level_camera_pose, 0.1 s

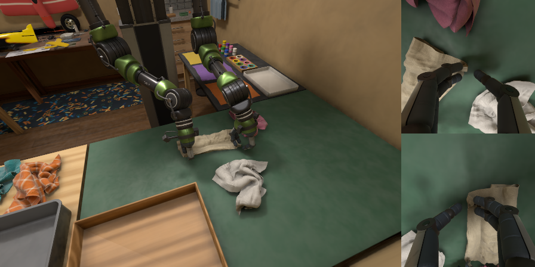R -73 574 474, -3 100 7, -32 -7 95, 21, tips 0 -20 145, 12 18 146, -12 18 146. L 148 571 513, -2 100 7, 67 7 -74, 20, tips 0 19 145, 12 -18 146, -12 -18 146. Base. Camera 600, -3 70 72, 100 4 0
R482643368497600507468493595021t500500500i500500500m500500500 L537643378498600507567507426020t500500500i500500500m500500500 B500500500

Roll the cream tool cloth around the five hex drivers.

R482640367498600504468496595021m500501500 L539639377499600503567503426020
